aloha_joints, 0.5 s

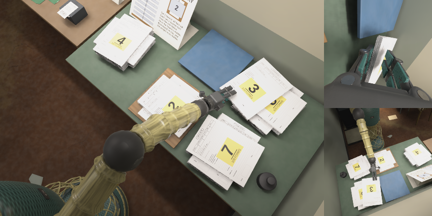R joints 117 -1 -3 76 25 25 75, 1098 -281 83, 88 -20 -42, 41 -9 91, 34. Torso joints 618. Base. Camera 567 -406 1160, 22 28 -93, 67 -74 -7
[2.040, -0.015, -0.045, 1.322, 0.432, 0.439, 1.312, 0.30, 0.618, 0.000, 0.000, 0.000]

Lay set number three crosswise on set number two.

[2.038, -0.014, -0.044, 1.321, 0.432, 0.439, 1.312, 0.00, 0.618, 0.000, 0.000, 0.000]
